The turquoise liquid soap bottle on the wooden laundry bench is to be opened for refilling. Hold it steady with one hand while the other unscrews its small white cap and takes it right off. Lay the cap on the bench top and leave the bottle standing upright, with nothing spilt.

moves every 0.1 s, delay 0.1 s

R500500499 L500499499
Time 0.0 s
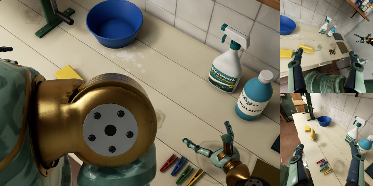C557 R533649325469537588593491536083t500451596i500549597e497626248 L423632366588540527544457421083t500550596i500451597e363628297

Rt500498499i500502499
Rt500491495i500509495
Rt500483489i500517489
Rt500481485i500520485
Rt500486488i500516487
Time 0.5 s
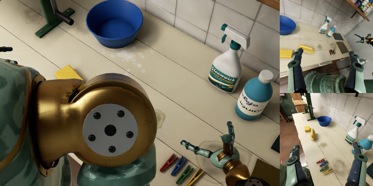C557 R533649325469537588593491536083t500441591i500557593e497626248 L423632366588540527544457421083t500550596i500451597e363628297

hold
Rt500497497
hold
hold
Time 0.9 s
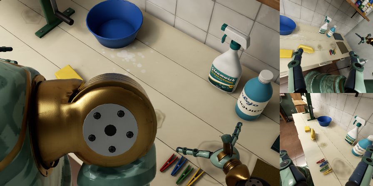C557 R533649325469537588593491536083t500427580i500572581e497626248 L423632366588540527544457421083t500550596i500451597e363628297

R500501500 L500502500
R500505500e501505500 L500506500e498504501
R501511499e501511499 L501511499e495508501
R501516499e501517499 L500516499e495514501
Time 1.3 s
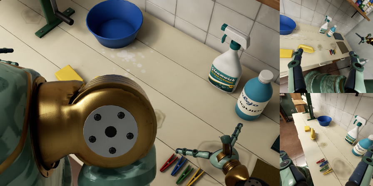C557 R533651325469537588593491536083t500427579i500573580e497626248 L423634366588540527544457421083t500550596i500451597e363628297

R500521499e500520500 L500521499e496517501
R500525500e500522501 L500525499e498519500
R500525500e500521501 L500524500e498519500
R500522499e500520500 L500522500e498519500
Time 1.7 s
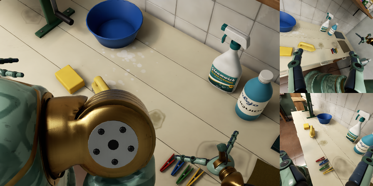C557 R533661325469537588593491536083t500427579i500573580e498635249 L423644366588540527544457421083t500550596i500451597e361635297

R501520499e500520499 L500520499e498519501
R501520499e501520500 L500520499e498519501
R500520499e500520500 L501520499e499519501
R500519499e500519500 L501519500e499519501
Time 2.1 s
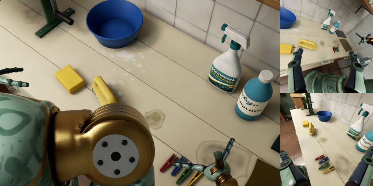C557 R533670325469537588593491536083t500427579i500573580e498644249 L423654366588540527544457421083t500550596i500451597e360644297

R500520500e500520500 L500519500e499519501
R500521500e500520500 L500520499e498519500
R500521499e500520500 L500521499e498519500
R500520499e500520500 L500520499e498519501
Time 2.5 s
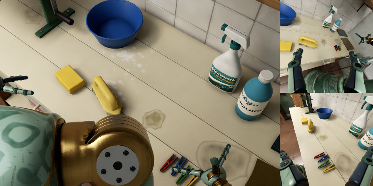C557 R533680325469537588593491536083t500427579i500573580e498652249 L423663366588540527544457421083t500550596i500451597e360652298

R500519499e500520500 L500519500e498519501
R501519500e500520500 L500519500e499519501
R501519500e501519500 L500519499e499519501
R500520499e500519500 L501519499e498519500
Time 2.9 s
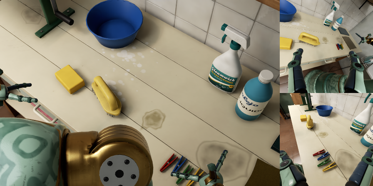C557 R533688325469537588593491536083t500427579i500573580e498661249 L423671366588540527544457421083t500550596i500451597e359661298

R500519499e500519500 L501519499e498518501
R500516499e500518499 L500516499e497517501
R500511500e501515498 L500511499e496514502
R500505500e500509499 L500505500
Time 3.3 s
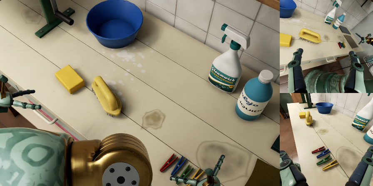C557 R533696325469537588593491536083t500427579i500573580e498669248 L423679366588540527544457421083t500550596i500451597e358668298

hold
hold
R501501499
hold
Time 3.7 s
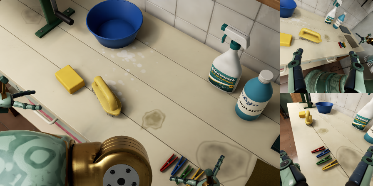C557 R533697325469537588593491536083t500427579i500573580e498672248 L423680366588540527544457421083t500550596i500451597e357670299

hold
R503500503501502500500
R508499507501506500500
R516498515502512501500
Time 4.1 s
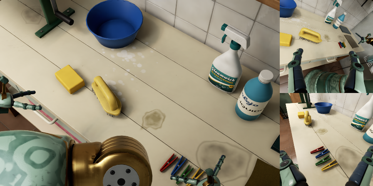C557 R534697326471536589594491534083t500427579i500573580e498672249 L423680366588540527544457421083t500550596i500451597e357670299

R524498523504518502500
R532498531505523502500
R537497537506528502500
R540497540506530502500
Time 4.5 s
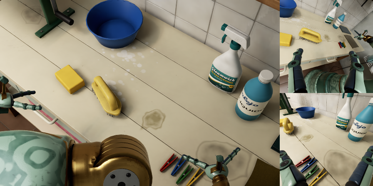C557 R546696338498531595600492505083t500427579i500573580e499677255 L423680366588540527544457421083t500550596i500451597e357670299

R540497540506530502500
R540497540506529501500e502522547
R538499539506527501500e495523561
R534504536505522501500
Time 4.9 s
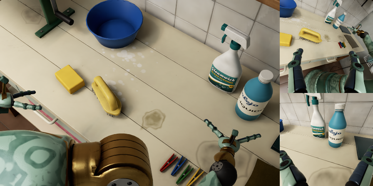C557 R564694356538522590592496461083t500427579i500573580e501686271 L423680366588540527544457421083t500550596i500451597e357670299

R530509533503516501500
R524513528502510501500
R518515522
R512512514500501500500
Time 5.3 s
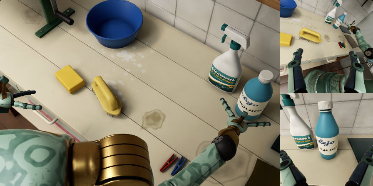C557 R576699370556519581582500443083t500427579i500573580e502691294 L423680366588540527544457421083t500550596i500451597e357670299

R508508508
R504505504
hold
hold
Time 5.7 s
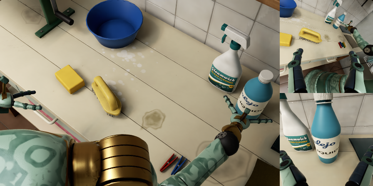C557 R579702374556519580582500443083t500427579i500573580e507689298 L423680366588540527544457421083t500550596i500451597e357670298

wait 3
R499498499
hold
R500499498
hold
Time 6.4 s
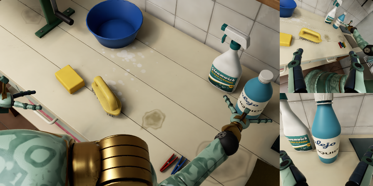C557 R579702373556519580582500443083t500427579i500573580e507689298 L423680366588540527544457421083t500550596i500451597e357670299

hold
R504501505t500505504i500495504
R508503511t500511509i500489509
R513505518t500512509i500488509
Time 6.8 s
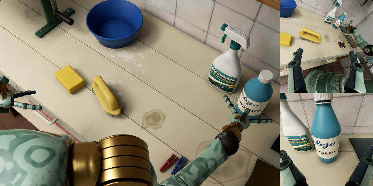C557 R580702374556519580582500443083t500428580i500571582e508689298 L423680366588540527544457421083t500550596i500451597e357670299

R516506522t500509508i500495504
R516505522t500502502i500495504
R513504518t500503502
R509503511t500502501i500497502
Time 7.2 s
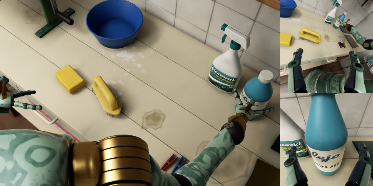C557 R586705383556519581582500443083t500440590i500561590e518685304 L423680366588540527544457421083t500550596i500451597e357670299

R506502505
hold
R500499499500500500500
R499499499
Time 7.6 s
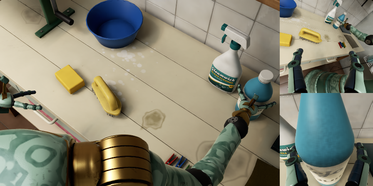C557 R589706387556519580582500442083t500441591i500558592e527679305 L424680366588540527544457421083t500550596i500451597e357670298

Rt500511505i500487505
Rt500512505
Rt500511504i500489504
Rt500507501i500492501
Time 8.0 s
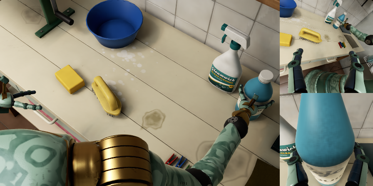C557 R589706387556519580582500442083t500450595i500549595e527680305 L424680366588540527544457421083t500550596i500451597e357670298

Rt500498500i500494501
Rt500502501i500484503
Rt500523504i500457497
Rt500544499i500438480
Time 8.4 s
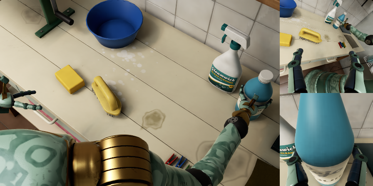C557 R589706387556519580582500442081t500452596i500543597e527680305 L424680366588540527544457421083t500550596i500451597e357670298

Rt500548496i500436473
Rt500551494i500437468
Rt500552494i500437467
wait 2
R500494500501500500500e491505506 L502499498501501502500t500491500i500512500
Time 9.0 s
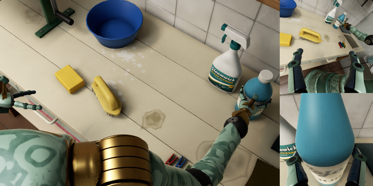C557 R589706387556519580582500443077t500454597i500543597e527680305 L424680366588540527544457421083t500550596i500451597e357670298

R499490500 L504498498503502504500t500488500
R493486498500498500500 L507497498505503506500t500489500i500511500
R485484494500495500500 L511496498507505509500t500492499i500503499
R474485491500490499500 L515494497509508513500t500495500i500504500
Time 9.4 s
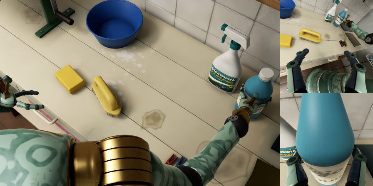C557 R588703387555519581583501444077t500454597i500543597e520683307 L426679366586544526544462418065t500538597i500463597e357670300

R463488489500485499500 L519493497511510516500t500500501i500509500
R454493488500481500500 L523493497513512518500t500485500i500531495
R448497487500479500500 L525492498513513519500t500499500i500500499
R446498487501479500500 L526492498513515519500t500502499i500491500
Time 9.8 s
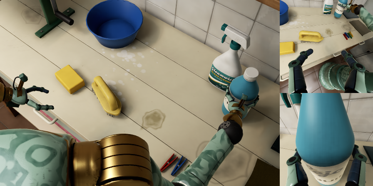C557 R573699383537519591592500462077t500455597i500543597e515687296 L434677365578559522537486408045t500531597i500475597e360669310

R445498487501479500500 L526492497512516519500i500485501
R445499487500478500500 L526492497511517520500
R445499487500478500500 L526491497510518520500
R446498487501478500500 L526491497509519519500
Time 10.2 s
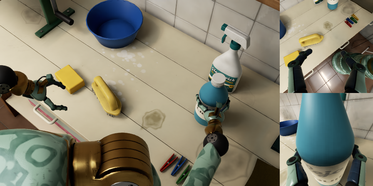C557 R549699378507519598600500493077t500455597i500543597e513686282 L446674365562576518515511402055t500533597i500467597e369666326

R446498487501478500500 L526492497508520518500
R446498487500478500500 L526492497506521518500
R446499487500478500500 L526492497505521517500
R446499487500478500500 L526492497504521517500
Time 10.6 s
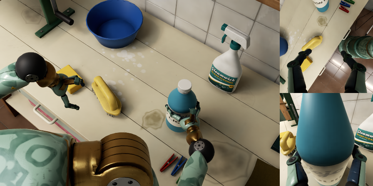C557 R525699373475519595597500525077t500455597i500543597e509685274 L457671364543590512480522405056t500533596i500467597e384658341

R445498487500479500500 L526492497503522517500
R445498487500479500500 L526493497502523516500e539470518
R446499488500478500500 L525494497501522515500e536465515
R450501489500480500500 L522496498500519514500e534467510
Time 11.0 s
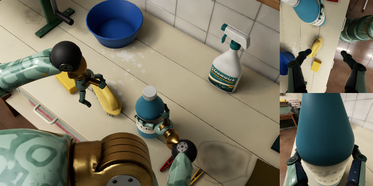C557 R501699367447519582584500554077t500455597i500543597e507684271 L469669363522598505445517418056t500533596i500467597e400647351

R456503490500482500500 L519498498499517512500e531476504
R466507492500486500500 L515501498499514509500e525483501
R478511494501491500500 L511504498499510506500e519486500
R489512497 L506505498499506504500
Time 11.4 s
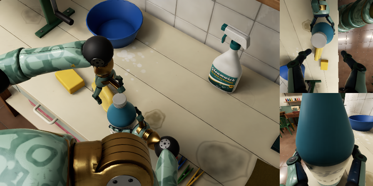C557 R482701363427519565567500575077t500455597i500543597e507685272 L477668363504600501424504436056t500533596i500467597e414635353

R496510498500499500500 L503505498500504502500
R499507499 L500505498
R499503499 L499504499
R499501499
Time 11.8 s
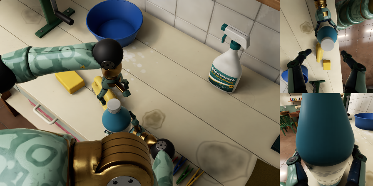C557 R479706362425519563564500577077t500455597i500543597e505686273 L479671363500600500419500441056t500533596i500467597e417634353

hold
hold
hold
L499499498
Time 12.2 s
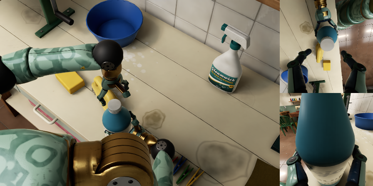C557 R479706362424519563564500577077t500455597i500543597e505686274 L479671363500600500419500441056t500533596i500467597e417634353

L498498497
hold
hold
hold
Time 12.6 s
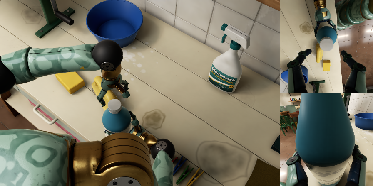C557 R479706362424519563564500577077t500455597i500543597e505686274 L479671362500600500419500441056t500533596i500467597e417634353

L498504499
L498510499t500499500i500501500
L498515500t500491500i500512500
L498518500t500498500i500503500
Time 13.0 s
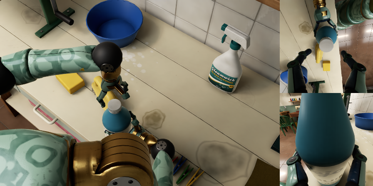C557 R479706362424519563564500577077t500455597i500543597e505686274 L479673362500600500419500441056t500533596i500467597e416635353

L498517499t500489499i500516498
L498513498t500503500i500497500
L499508499
L499504499i500492500
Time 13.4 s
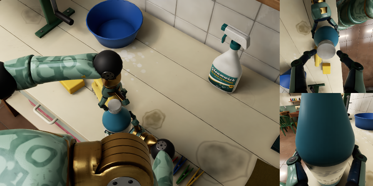C557 R479706362424519563564500577077t500455597i500543597e505686274 L478680363500600500419500441038t500525596i500476596e416639352

Lt500502500i500496500
Li500499500
Lt500494500i500506500
Lt500488500i500512500
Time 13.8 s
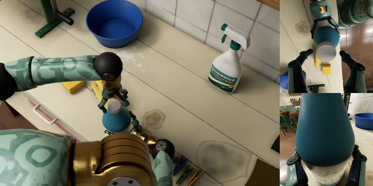C557 R479706362424519563564500577077t500455597i500543597e505686274 L478682363500600500419500441050t500530597i500470597e416639352

Li500512500
Lt500496500i500504500
Lt500487496i500520494
Rt500550494i500436466 Lt500472486i500539477
Lt500463473i500546456
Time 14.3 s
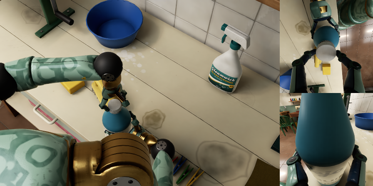C557 R479706362424519563564500577077t500455597i500543597e505686274 L478682363500600500419500441033t500521597i500478597e416639352

hold
L500499498500497500500t500464473i500546455
L500499498500484500500
L500499498500470500500
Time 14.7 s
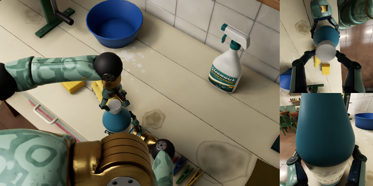C557 R479706362424519563564500577077t500455597i500543597e505686273 L478682363500600500422500437030t500520596i500479596e416639352

L499499499500457500500
L499498499500448500500
L499498499500444500500e502508498
L499498499500444500500
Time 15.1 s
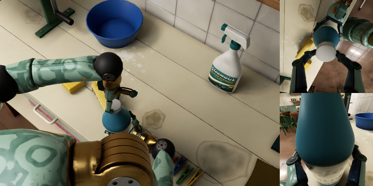C557 R479706362424519562563500577077t500454597i500543597e506686274 L478682363500600500477500403030t500520596i500479596e416641352

L499498499501444500500
L499498499501444500500
L499498499500445500500
L499498499500445500500e500502499
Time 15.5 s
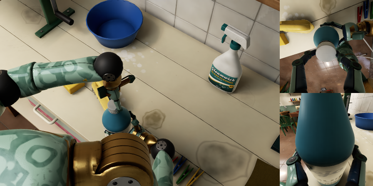C557 R479706362424519563564500577077t500454597i500543597e506686274 L478682363500600500557500418030t500520596i500479596e417644351

L499498499500445500500
L499498499501445500500e500497501
L499498499501445500500
L499498499500444500500
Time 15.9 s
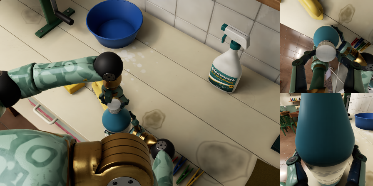C557 R479706362424519563564500577077t500454597i500543597e506686274 L478681363500600500599500485030t500520596i500479596e417645351

L499498498500444500500e501497501
L498498498500445500500
L498498499500445500500e499498501
L499498499500445500500t500463473i500545457
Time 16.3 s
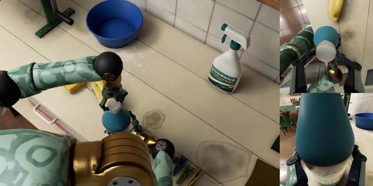C557 R479706362424519563564500577077t500454596i500543597e506686274 L478681363500600500578500563030t500520596i500479596e417645351

L499498499500445500500e501501499
L499498498500445500500e500498500
L499498498500445500500e500497501
L499498498500445500500
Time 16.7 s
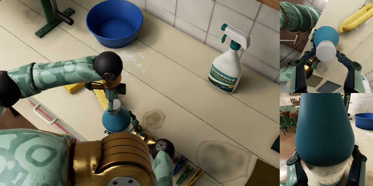C557 R479706362424519563564500577077t500454597i500543597e505686274 L478681363500600500506500600030t500520596i500479596e417645351

L499498499500444500500e500498501
L499498499500444500500
L499497499500445500500
L499496498500449500500
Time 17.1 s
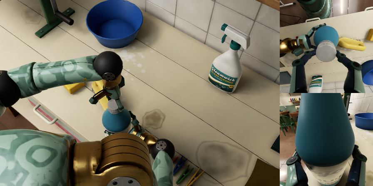C557 R479706362424519563564500577077t500454597i500543597e506686273 L478681363500600500431500572030t500520596i500479596e417645351

L499495498500468500500
L499495499500488500500
L499496499
hold
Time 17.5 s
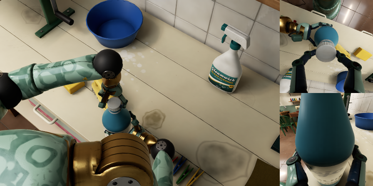C557 R479706362424519563564500577077t500454597i500543597e506686273 L478679363500600500408500540030t500520595i500479596e417646350

hold
hold
L499496499
L498493499
R499497499 L494490502500502500500e494489504
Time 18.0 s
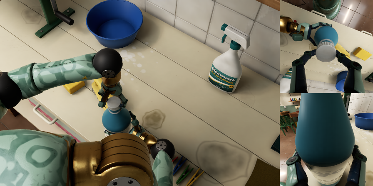C557 R479706362424519563564500577077t500454597i500543597e506686274 L478678363500600500408500540030t500520595i500479596e417646350

R500493499 L488488506500503500500e489482507
R503487499500501500500 L478492512500506500500
R508483500500503500500 L468498516500509500500
R517484502500508500500 L464507519500510499500
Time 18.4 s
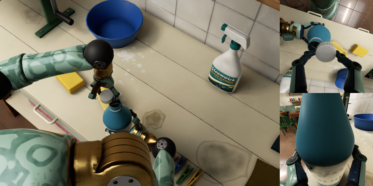C557 R480703363425519564565500576077t500454597i500543597e506686273 L471675367500600500411500546030t500520595i500479596e412641352

R527488505501512500500 L464516519500509500500
R538492507501515500500 L467525518500508500500
R546496508500518500500e498501500 L471531516501508500500
R548498509500520500500e497502502 L477537512501509500500
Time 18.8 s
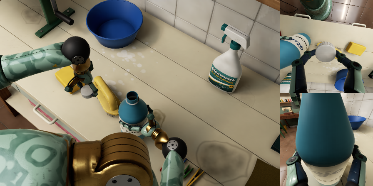C557 R494699366439519577578500563077t500454597i500543597e508684271 L457683376500600500418500558030t500519595i500479596e400643352

R548499509500520500500 L482542509500509500500
R548498509500520500500 L487545506500509500500
R548498509500520500500 L490548504500510500500
R548499509500520500500 L492549503500510500500
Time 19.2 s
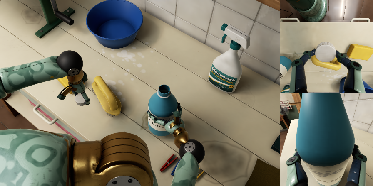C557 R516699371464519591593500536077t500455597i500543597e508685272 L450702380500600500427500569030t500519595i500478596e395650349

R548499510500520500500 L492548502501510500500
R548498510500519500500 L492544502501509500500t500465475i500546456
R548498509500519500500 L494539502500507500500
R548498509500520500500 L496530501500505500500
